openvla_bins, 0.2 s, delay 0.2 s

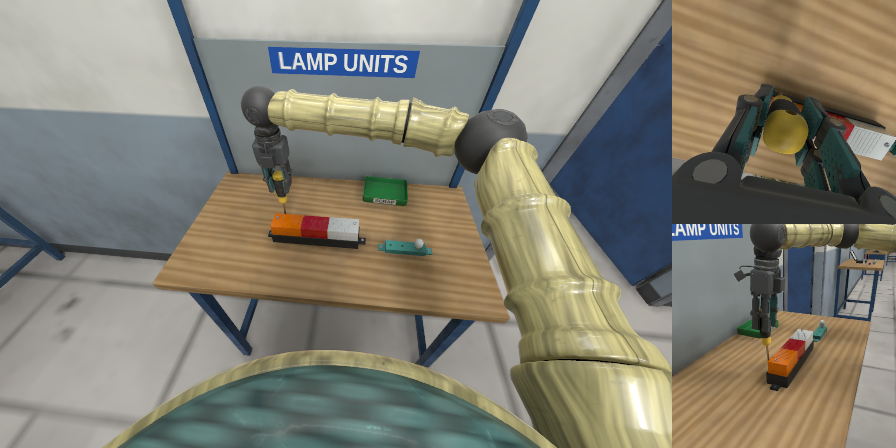R -168 -122 758, 1 62 78, 99 7 -7, 33. Camera 656, 0 -68 -73

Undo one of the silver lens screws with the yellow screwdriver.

127 115 112 126 150 153 53
